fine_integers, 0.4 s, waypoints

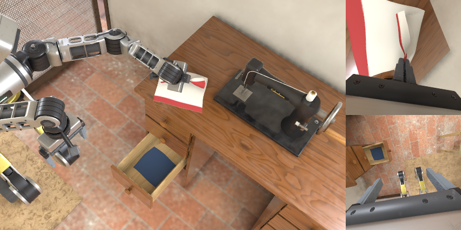R 465 20 1028, 0 0 -100, 0 -100 0, 110. L 485 562 825, -6 56 -83, -36 76 54, 2. Camera 951 -163 2006, -29 42 -86, 77 63 5
46479,2013,102769,31415,-6,6,11000,48530,56175,82542,-5682,29008,9101,248

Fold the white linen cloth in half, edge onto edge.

46462,2039,102745,31417,-4,1,11000,50350,52450,79770,-5722,29039,9633,142
